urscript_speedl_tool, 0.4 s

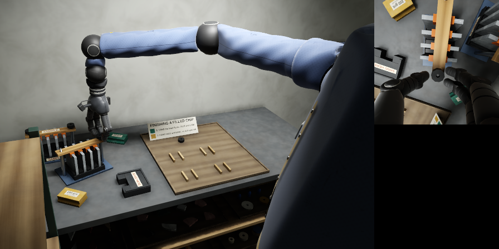R -321 658 1139, -1 100 -1, -68 0 74, 35, tips 0 -29 176, 15 29 178, -15 28 178. Camera 1654, 3 46 89, 100 -5 0

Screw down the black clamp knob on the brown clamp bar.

speedl(in_tool([0.003, 0.000, -0.006, 0.01, 0.00, -0.28]), a=5)
rq_move(196)
set_thumb([0.000, -0.002, 0.000])
set_index([0.000, -0.002, 0.000])
set_middle([0.000, 0.000, 0.000])
